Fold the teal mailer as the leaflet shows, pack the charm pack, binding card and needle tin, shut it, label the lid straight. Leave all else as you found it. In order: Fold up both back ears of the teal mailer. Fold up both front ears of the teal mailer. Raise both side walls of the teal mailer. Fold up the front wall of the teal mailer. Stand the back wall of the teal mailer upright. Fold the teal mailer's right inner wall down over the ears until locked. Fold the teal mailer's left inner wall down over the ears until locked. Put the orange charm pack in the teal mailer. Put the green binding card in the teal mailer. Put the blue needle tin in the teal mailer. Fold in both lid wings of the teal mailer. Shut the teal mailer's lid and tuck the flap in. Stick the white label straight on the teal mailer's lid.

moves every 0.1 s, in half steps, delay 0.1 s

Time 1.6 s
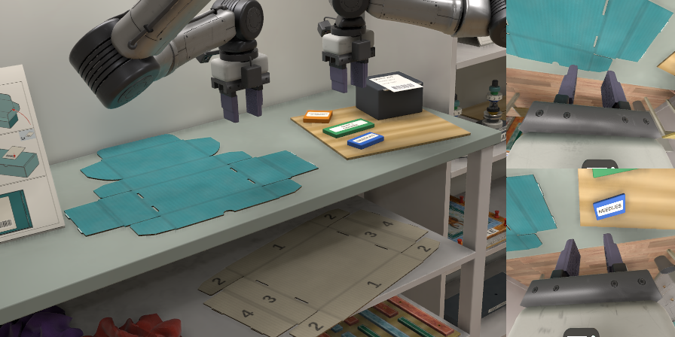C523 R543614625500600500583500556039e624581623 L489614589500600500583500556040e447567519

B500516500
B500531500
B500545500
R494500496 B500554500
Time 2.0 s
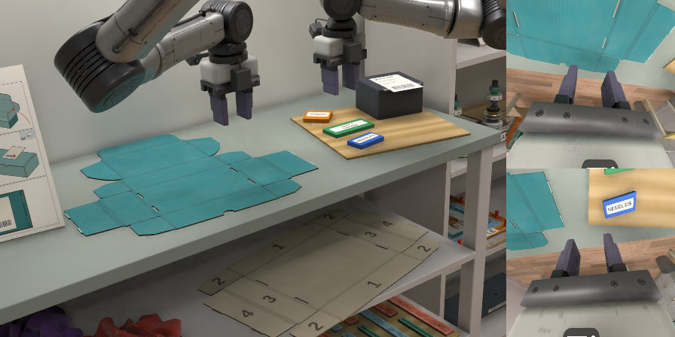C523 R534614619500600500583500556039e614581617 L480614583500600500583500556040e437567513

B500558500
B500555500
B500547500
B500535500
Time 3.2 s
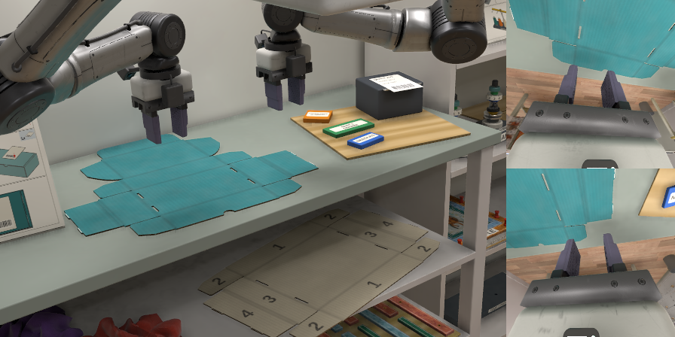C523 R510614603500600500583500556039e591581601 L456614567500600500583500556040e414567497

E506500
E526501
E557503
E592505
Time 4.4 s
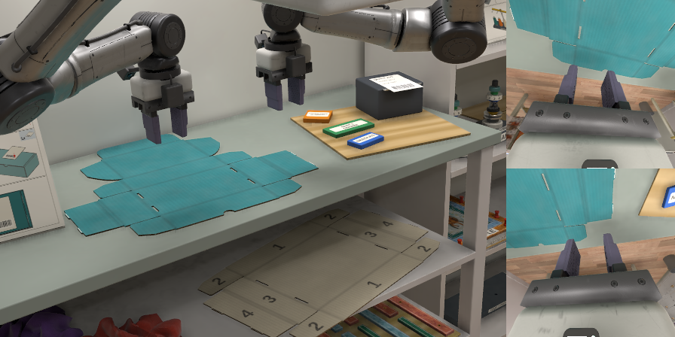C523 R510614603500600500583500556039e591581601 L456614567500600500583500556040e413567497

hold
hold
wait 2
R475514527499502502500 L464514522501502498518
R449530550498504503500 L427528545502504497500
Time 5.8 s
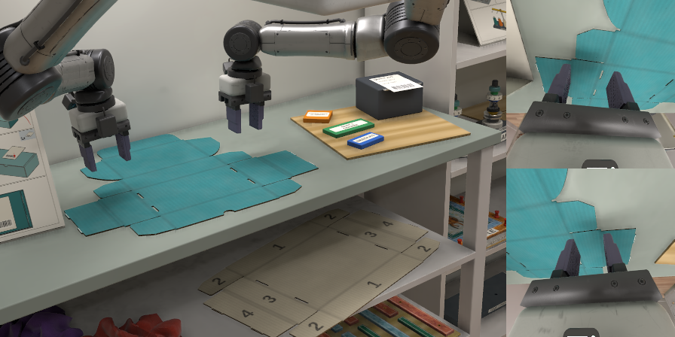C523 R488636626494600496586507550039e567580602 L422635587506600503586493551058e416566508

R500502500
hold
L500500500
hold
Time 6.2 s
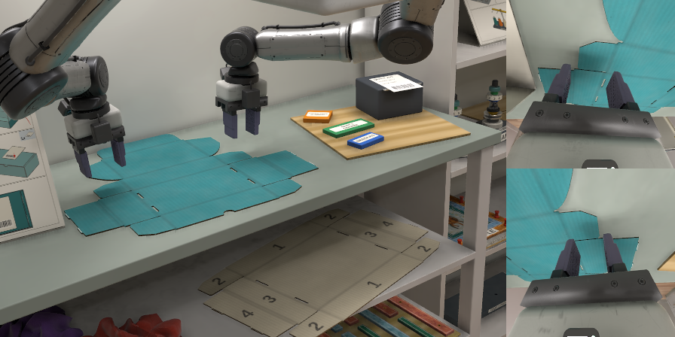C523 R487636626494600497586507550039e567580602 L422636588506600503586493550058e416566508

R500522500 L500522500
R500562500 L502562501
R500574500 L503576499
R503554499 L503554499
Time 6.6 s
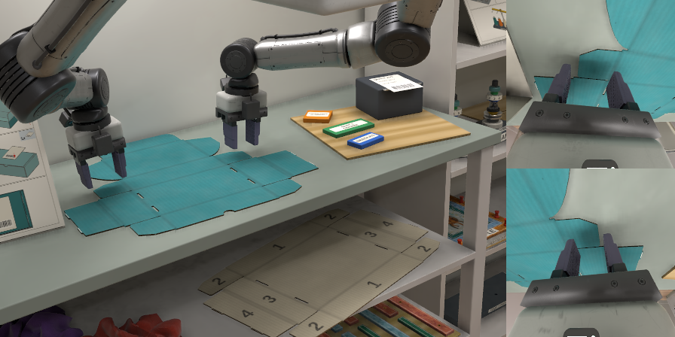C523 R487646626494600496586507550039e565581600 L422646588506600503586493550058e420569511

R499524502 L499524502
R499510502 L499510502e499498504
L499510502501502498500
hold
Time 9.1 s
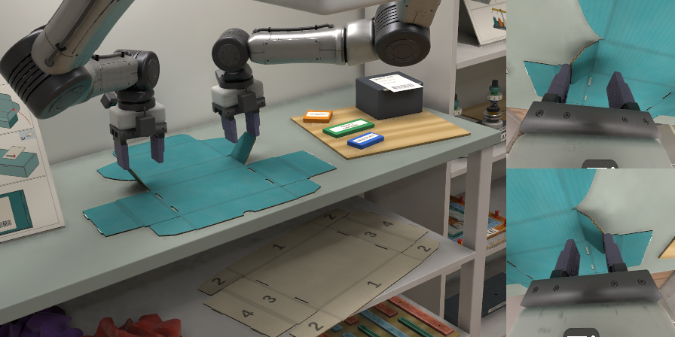C523 R486634619505600503587495550040e564580600 L441635592495600497586506550059e423569517

R519502508488500521500 L485500490514500478500
R545518523483500529500 L459516475518502469500
R553532528479500534500 L449528468521502466500
R543548526481500535500 L457544474522500464500
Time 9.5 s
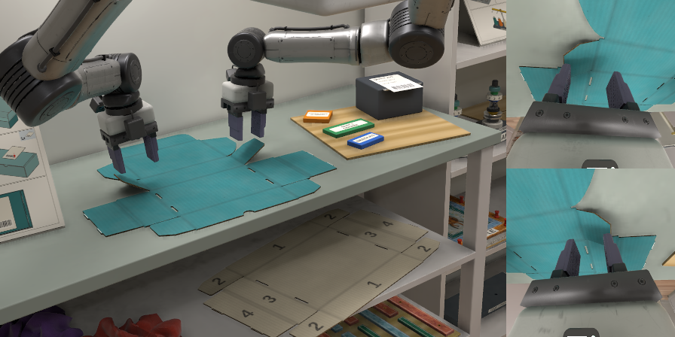C523 R493638623486599491585517549039e577582600 L434637588514599508585484549058e419570506

R526554515482500534500 L474552485519500467500
R510536507488500521500 L487536494513500480500
hold
hold
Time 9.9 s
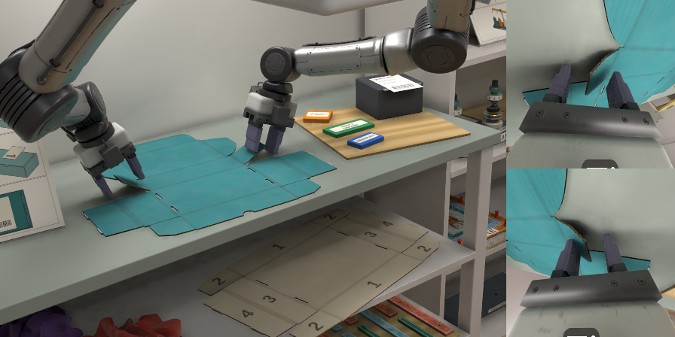C523 R497645625471594483581534547039e582584598 L431645586530594518581465547058e420572502

R500500500
hold
hold
R500500500 L502500501
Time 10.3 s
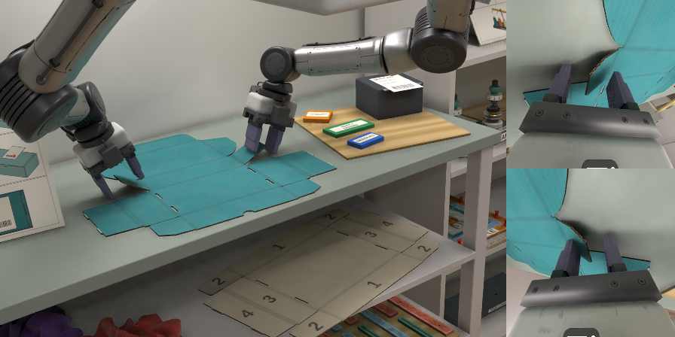C523 R497645625471594483581534547039e582584598 L431645586529594518581466547058e420572502

R501502498 L503502499498500499500
L503502499
hold
hold
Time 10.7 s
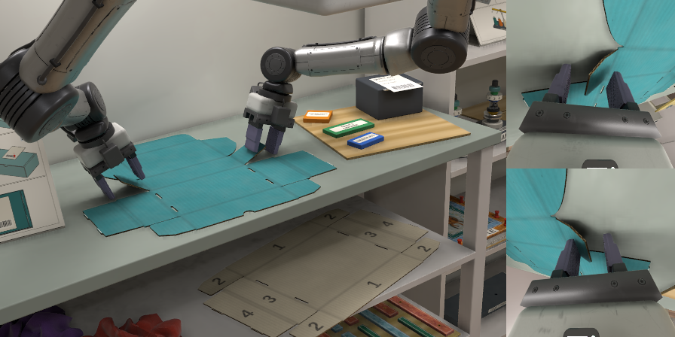C523 R497645624471594483581534547039e582584598 L431645586530594517581466547058e420572502

R483492493499500502500 L511492509e496494507
R468482486 L520482516
R462468482499500502500 L527466521503500499500
R465458481498500503500 L531458518502500497500
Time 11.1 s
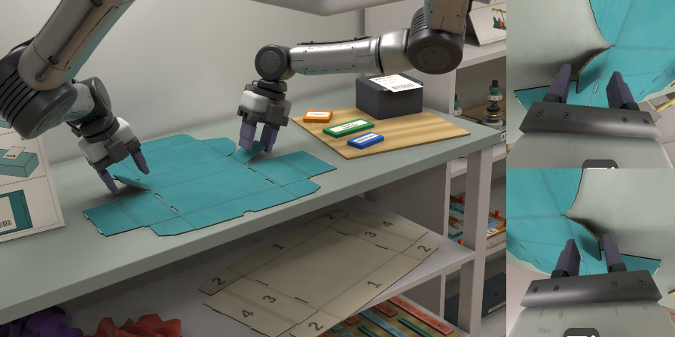C523 R492642622470594483581535547040e579584598 L435641589530594518581465547058e419571504

R460462478494500508500 L539462521503500492500
R453474473494500513500 L547472527506500487500
R454484472492500516500 L545484526510500485500
R461496476489500519500 L542496521512500482500
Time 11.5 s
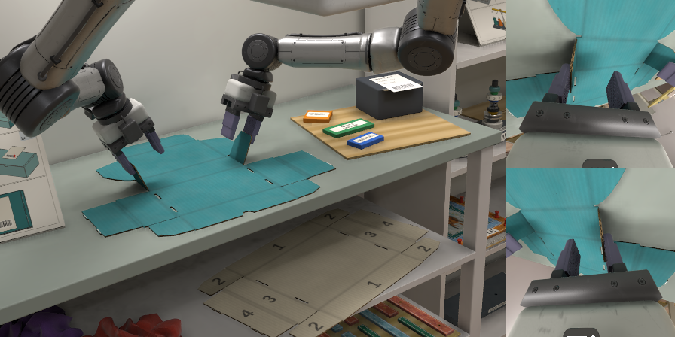C523 R483635617462590478578543545040e575585596 L443634594537590522578457545058e421572505

R462512477488500521500 L540510520512500479500
R462524477488500521500 L539522521512500479500
R469532482487500520500 L531530518512500479500
R480534487488500518500 L521534512511500481500
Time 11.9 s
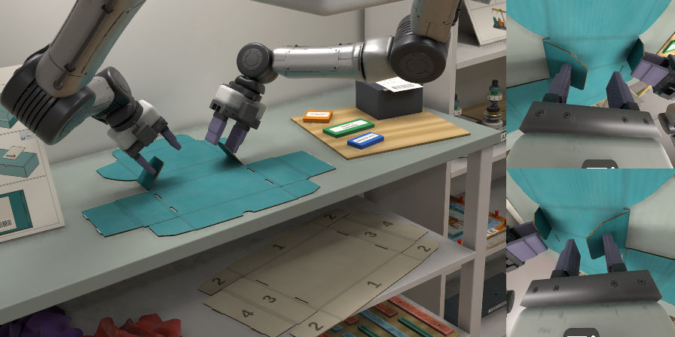C523 R475639613449581470570559541039e571587592 L451638599550582529571442541058e426576507

R490526493493500514500 L509526504509500487500
R498516496 L504516501504500493500
hold
R503500502502500497500 L497502498498500503500
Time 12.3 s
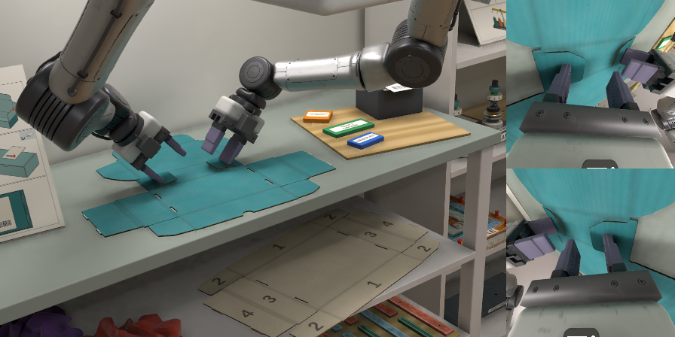C523 R474642612444577468566564539039e570588590 L452641599555577532567436538058e429578507

R523474513505500489500 L477476487493500510500
R549448523509500482500 L455448470491500518482
R564448516513500477500 L453448452487500523500
R573468496515500474500 L468470433485500526500
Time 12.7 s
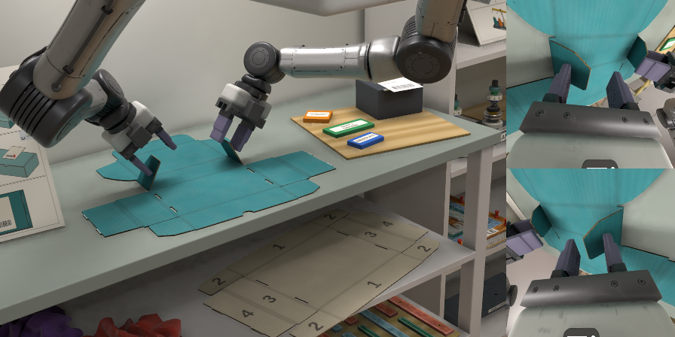C523 R482634615454584473573554542039e578586594 L445633594546585527573447542058e421574502

R576490462515500474500 L497492411485500526500e464478439
R578504434514500476500 L517506399486500524500e472484431
R577512421513500477500 L524516393486500522500
R578518423514500476500e559504477 L522520392486500522500
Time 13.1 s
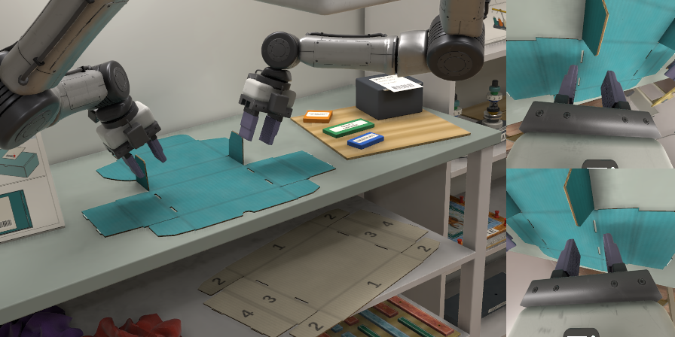C523 R499634603470594483581535547039e592587591 L447633573529594517581466547040e415570488

R578520427512500475500 L521522394484500523500
R575524428512500475500 L520526398486500524500
R567538432513500477500 L519542407487500523500
R555552443513500477500 L517554420486500522500
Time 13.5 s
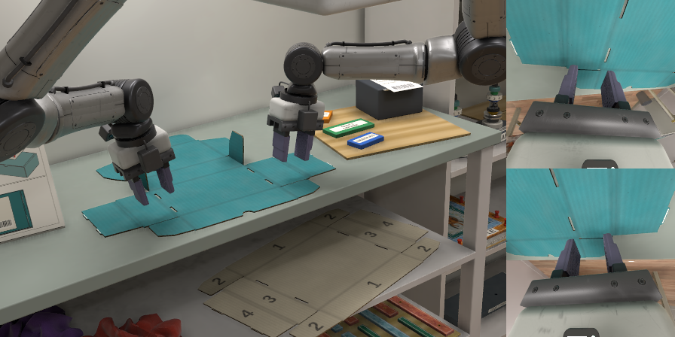C523 R515640588487599493586515549039e602588585 L451640551512599508586486550040e415571476

R532550466507498486500 L511550455491500513500
R509538489 L503538488
R497522501 L502522504
R494510498 L507510504
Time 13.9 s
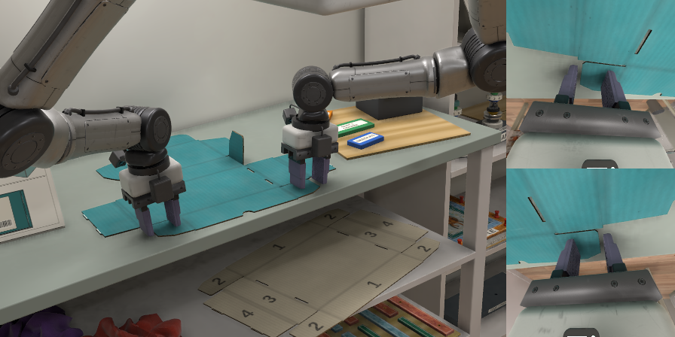C523 R519648584493600496586508550039e602589581 L453648546506600504586493550040e418573474

R487502494 L514504507
R481502489500500500500 L519502511
R484502492 L518502509
hold
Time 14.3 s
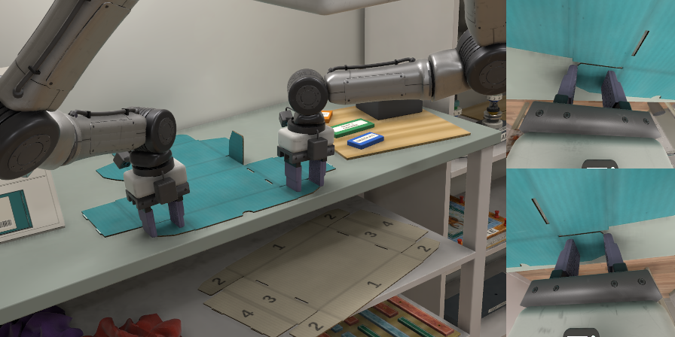C523 R517648583495600497586505550041e600590581 L454648546504600503586495550041e419575475

hold
R488494492498500503500 L514496507502500497500
R488488492499500502500 L514488507501500498500
R487478491500500500500 L516478508500500500500
R484470492500500500500 L517470511499500502500
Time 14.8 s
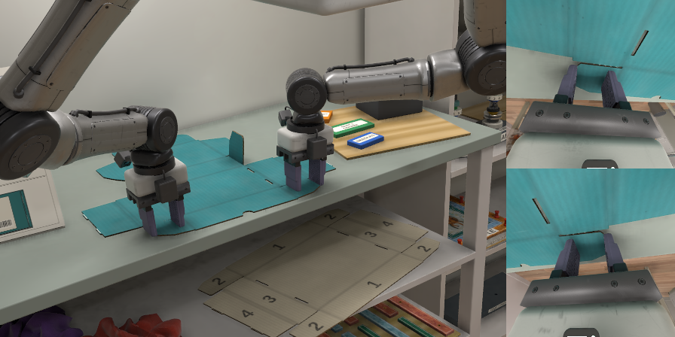C523 R517647583497600498587504550041e599590581 L454647546503600502586496550041e419574476

R479466488500500500500 L522466514499500502500
R474466485501500498500 L528466516499502502500
R469468482502500497500 L531470518499500502500
R465472481501500498500 L534474521499500502500
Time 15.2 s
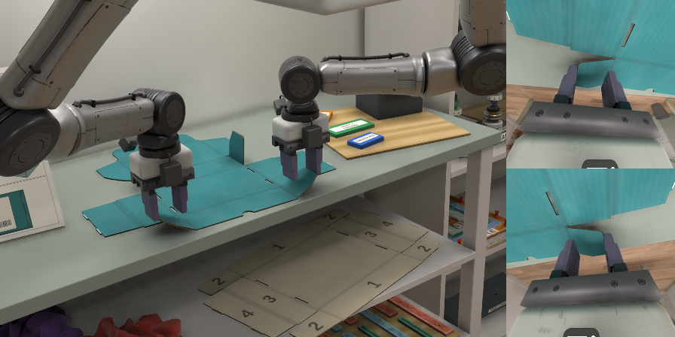C523 R515640582501600501587499550041e595591581 L456640548498600499586502550041e419575479

R461478479501500498500 L539478524499500502500e513512535
R465484481 L536486522
R487492494493500510500 L513492509507500490500
R517502511488500521500 L486500493513500477500
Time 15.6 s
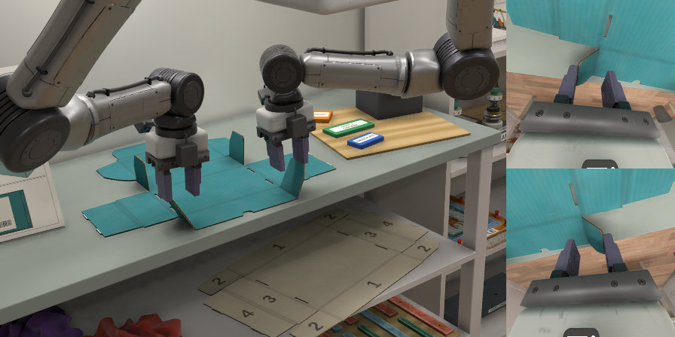C523 R509634578504600502587496550040e590592580 L462634551496600497586505550040e420576483

R543518526483500529500 L460516478518500469500
R552532530479498534500e606470511 L448532470521500466500
R542548523480500537500e592470504 L457548474521500466500
R526554515482500534500 L476554486519500467500
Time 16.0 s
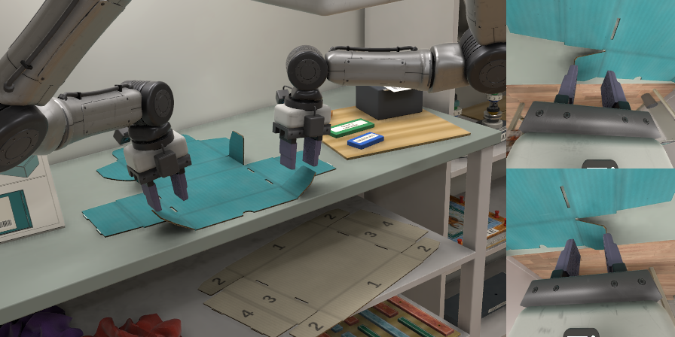C523 R517639583483598489585520549039e609587582 L454639546517598510585480549040e415569469

R510536507488500521500 L489536495513500480500
R502512504 L496512499506500492500
hold
hold
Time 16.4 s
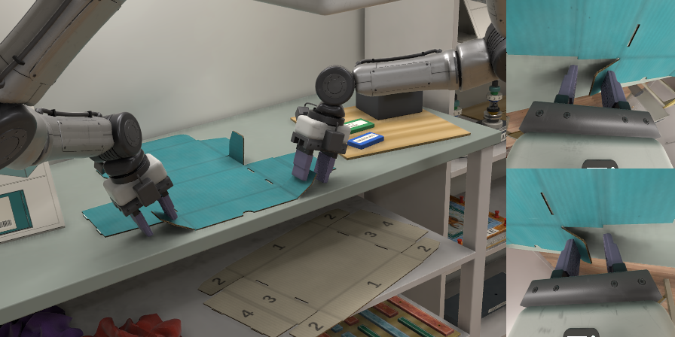C523 R519645584470594483581535547039e613586581 L452645545530594517581466547040e415569466

R487494491 L514494504
R472484481 L525484512
R464468478499500502500 L532470517501500498500
R466458479497500505500 L533458519502500497500
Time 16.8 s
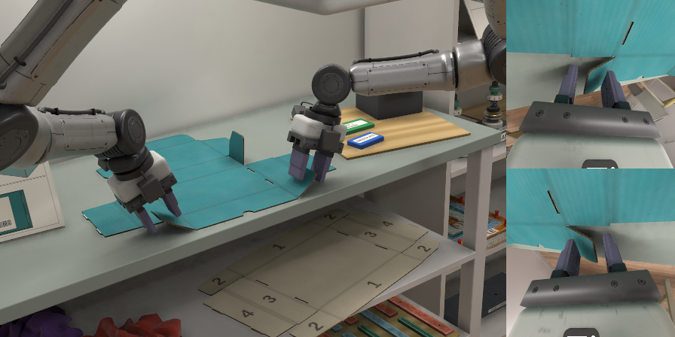C523 R516643582470594483581534547039e609588580 L455643547530594517581466547040e415570468

R461462479496500509500 L541462525504500493500
R453474473495500511500 L549474528508500488500
R455484474490500515500 L545486526508500484500
R459496475488500518500 L540496522511500481500
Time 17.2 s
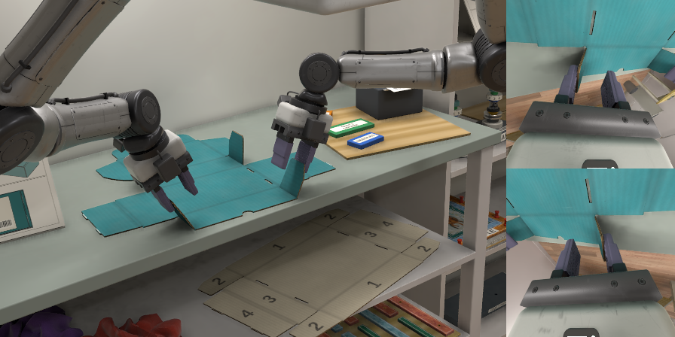C523 R507636577464591480579541546040e604590578 L464636552535591521579459546040e417572470

R462512477488500521500 L540510522512500479500
R462524477488500521500 L539522521512500479500
R469530482488500521500 L532532517512500479500
R481532489489500519500 L521534512512500482500e511512505
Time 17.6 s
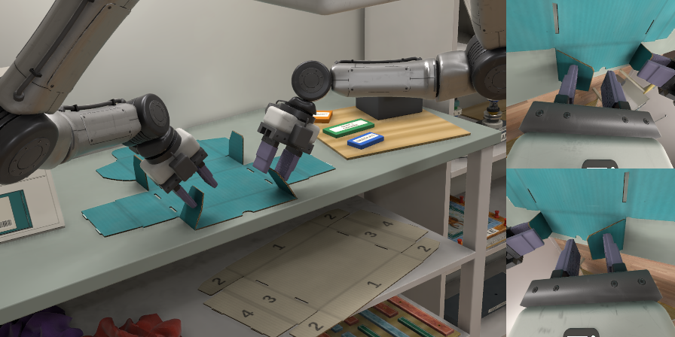C523 R499638572451582472571557541039e602592575 L472638557549583528572444542040e421576471

R492526494491500513500 L511526505509500487500
R497516498496500507500 L503514502504500493500
hold
R503500499502500497500 L497502498498500503500
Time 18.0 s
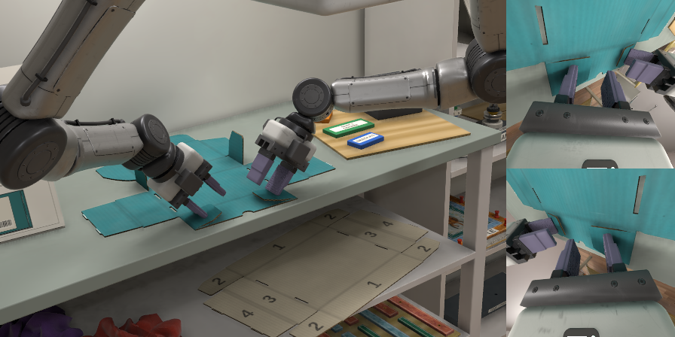C523 R497642571444577468566564538039e602592574 L474642558555577532567436538039e422576472

R519476511506500492500 L479476488494500508500
R539450524507500486500 L457450478493500514500
R546450538512500479500 L441448480488500521500
R543468555515500474500 L435468490485500526500
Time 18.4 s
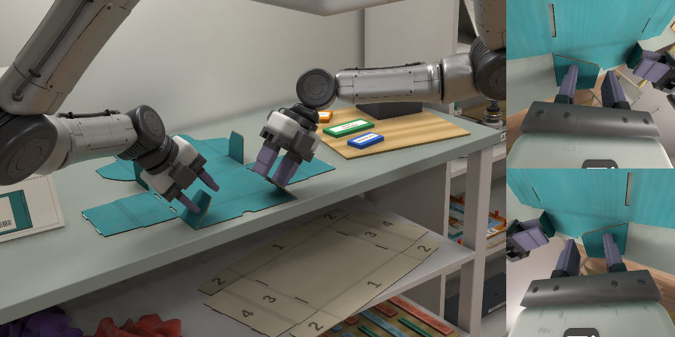C523 R502636574450582471571557541039e606590578 L468636555549582529571443541040e416571469

R525486574515500474500 L427486516485500526500
R511498587514500476500 L417498534485500526500
R522508589514500476500 L408508525486500524500
R547516584515500474500 L403518500486500524500
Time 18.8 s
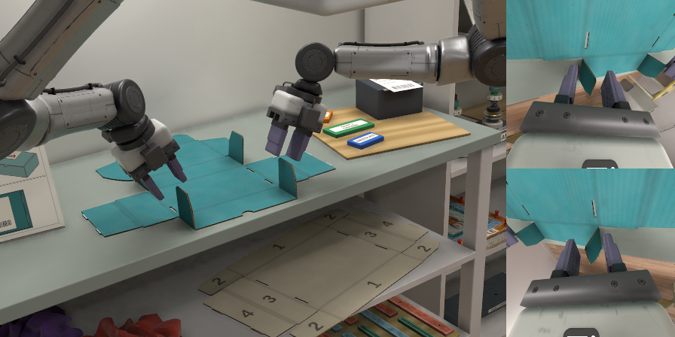C523 R507633591467592481580539546039e604586588 L452633558532593519580463546040e412567475

R564522577515500474500 L404522481486500524500
R564526574515500474500 L406524483485500526500
R550536569514500476500 L413538493485500526500
R534550557513500477500 L432552500487500523500
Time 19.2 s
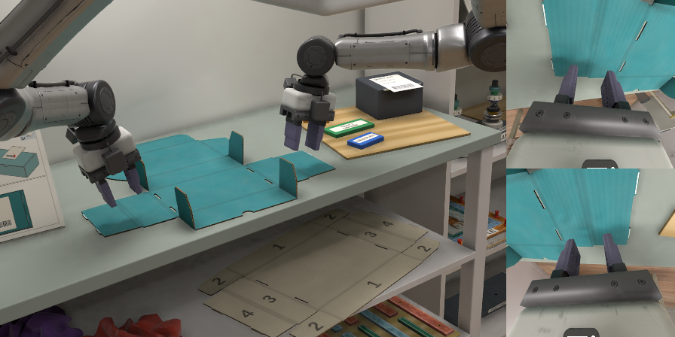C523 R520638607485599491585517549039e606582594 L431638556515599509585483549040e409565477

R518550534510500485500 L464550500493500514500
R505540511 L488540499496500507500
R497524498 L502524501
R495510497 L508510506
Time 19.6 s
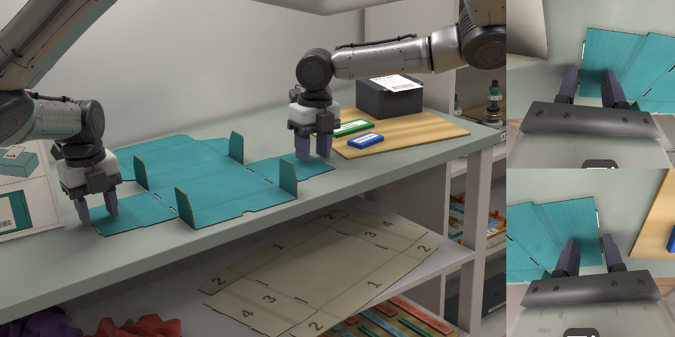C523 R523648613494600497586507550039e603583594 L424648556506600503586493550040e412567481

R486502493 L513502509
R479502488 L521502512
R482502491 L516502508
hold
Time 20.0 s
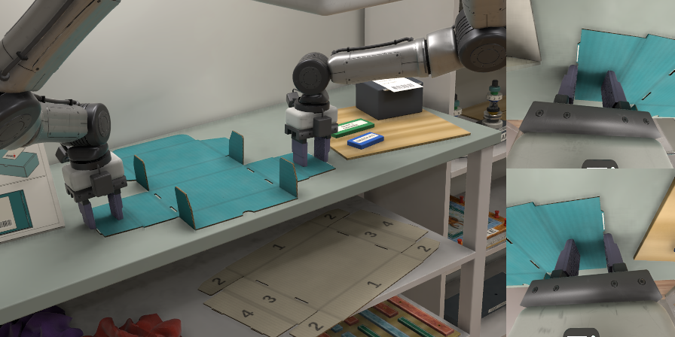C523 R522648613495600497587505550041e601584594 L426648557505600503586495550041e412568482

L513502506502500497500
hold
R487500491 L513500506
R487494491 L513494506
R485484490499498502500 L513486506501500498500
R485474490500500500500 L516474508500500500500e491490506
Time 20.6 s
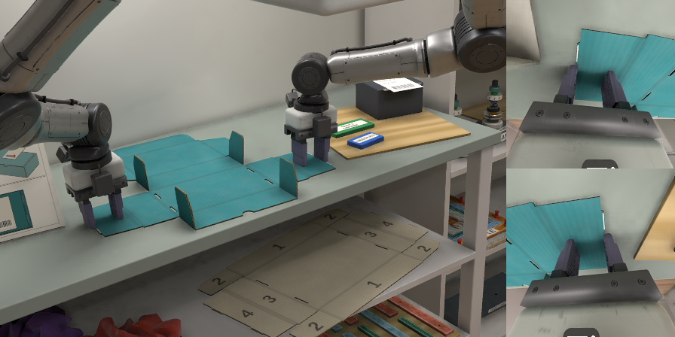C523 R522648612496600498587505550041e601584594 L426648557504600502586495550041e412568482

R481466489500500500500 L518466512501500503500
R476460486501500498500 L526462515501500503500
R469460482501500498500e478498512 L531462518499502502500
R464464478501500498500e470500509 L539464521499502502500
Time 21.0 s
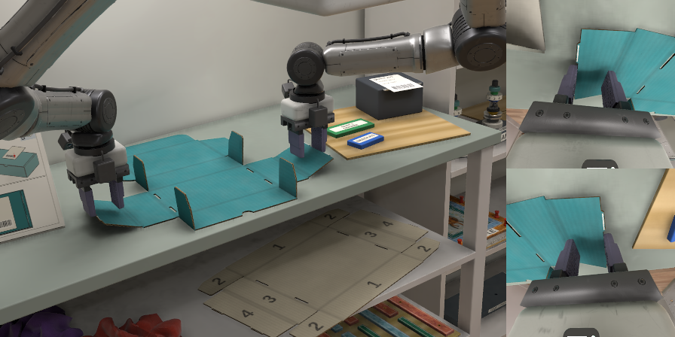C523 R520640611500600500587500550041e599583596 L427640558500600500586500551041e410565484

R459470475501498498500 L544470525499500502500
R453478473501500498500 L549478528499500502500
R457486474501500498500 L544486525499500502500
R485490490494500508500 L518492509506500492500
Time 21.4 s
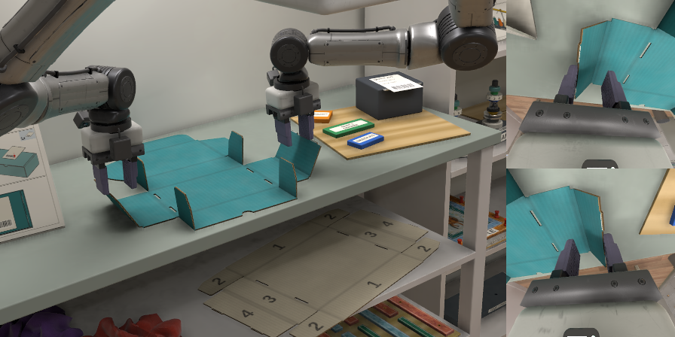C523 R512633607504600502587495550040e591584596 L435633562496600497586505550040e412567489

R518496509488498521500 L485496490513502480500
R549512528483498529500 L452512470518500469500
R565532536479500534500 L436532462521500466500
R554556531480500537500 L446556469521500466500
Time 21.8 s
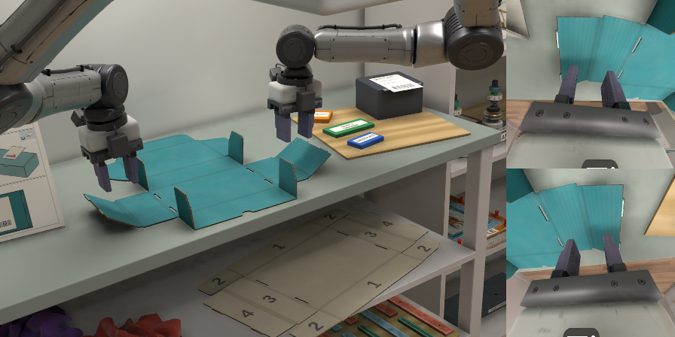C523 R518635610489599493586513550039e605581596 L430635559511599506586487550040e408563478

R535566519482500534500 L467566481519500467500
R515546510488502521500 L484546492513500480500
hold
hold
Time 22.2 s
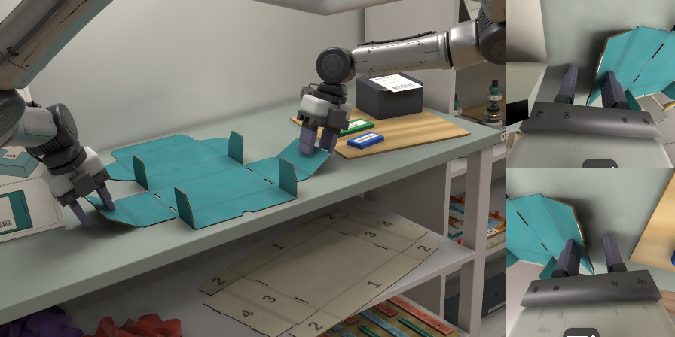C523 R524645614470594482581535547039e611581593 L424645555529594518581466547040e410565474

hold
hold
hold
R498500499
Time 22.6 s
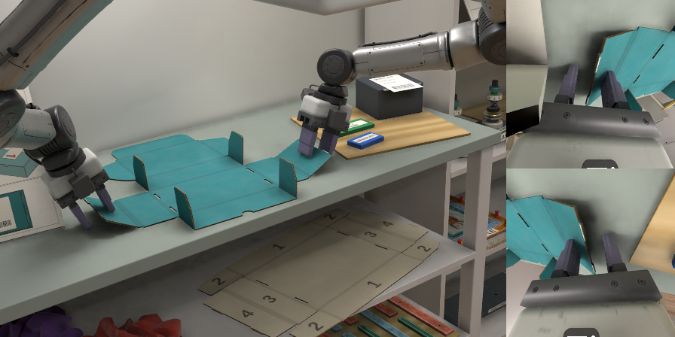C523 R524645614470594483581535547039e611581593 L424645555529594518581466547040e410565474

hold
hold
hold
R486492493 L514494507498500499500
R470482487501498498500 L528484516
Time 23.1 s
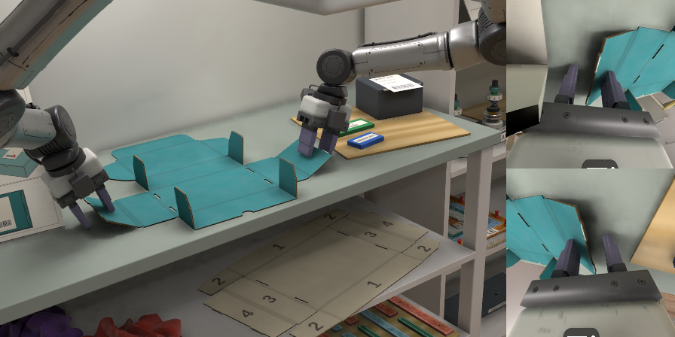C523 R524645614470594483581534547039e611581593 L424645555529594517581466547040e410565475

R465470484506498492500 L533470519494500506500
R466462482509500482500 L531462518490500515500
R464470478513500477500 L534472521487500523500
R462490477515500474500 L538492523484500528500
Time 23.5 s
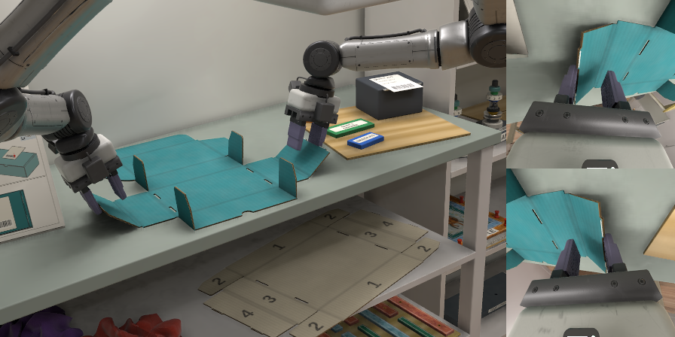C523 R517638610479597488584525549040e603582594 L430638559522597512584475549040e410565479

R469524482517500471500 L532524517483500529500
R482548488517500471500 L522546510483500529500
R491540492511500481500 L511540502489500519500
hold
